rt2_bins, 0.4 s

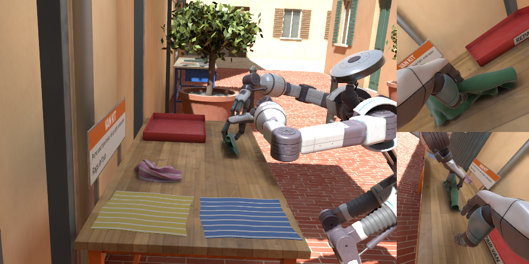R 660 -339 963, 10 14 -99, 55 82 17, 59, tips 21 18 153, 30 98 155, 6 98 155. L 725 -67 904, 25 1 -97, -97 -1 -25, 6, tips 21 -47 151, 30 -74 154, 6 -72 153. Base. Camera 881 1900 1459, 0 -97 -26, -100 -2 4

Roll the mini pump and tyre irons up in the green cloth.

0 128 128 128 128 128 128 127 128 128 128 128 128 128 128 128 128 116 128 122 128 110 128 255 128 128 128 128 128 128 128 128 128 128 128 128
